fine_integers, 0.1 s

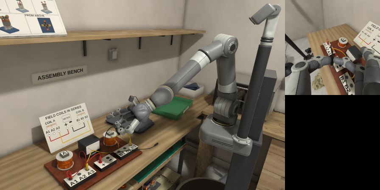R 454 561 241, 53 62 -57, 76 -65 0, 4, tips 0 -15 159, 30 94 176, 0 12 161, -30 94 176. Base. Camera -45 1245 743, 45 -82 -36, -87 -50 5
45398,56067,24129,-22567,-10439,-11787,352,0,-1477,15877,3034,9414,17642,0,1206,16111,-3034,9432,17636,0,0,0

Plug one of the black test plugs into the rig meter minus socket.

44189,57276,19302,-22497,-8854,-13322,0,0,113,14759,3034,9505,17647,0,-1295,14317,-3034,9424,17642,8,1,3
